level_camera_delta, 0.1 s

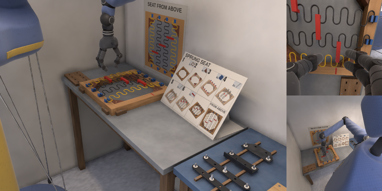R -190 539 1461, 0 100 1, -82 1 -57, 49, tips 0 -37 177, 15 35 178, -15 35 178. Base. Camera 696, 0 45 89, 100 0 0

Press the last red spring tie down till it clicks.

R500454481499500500511t500495500i500506500m500506500
